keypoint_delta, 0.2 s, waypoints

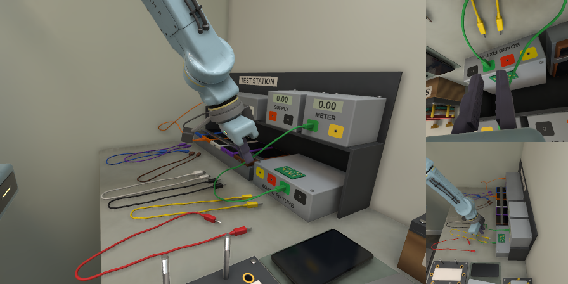R 68 156 445, 40 91 10, -24 0 97, 17. Base. Camera 275, 1 28 96, 100 -2 0

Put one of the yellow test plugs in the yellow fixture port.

R487565520496500495504501487 B500500500
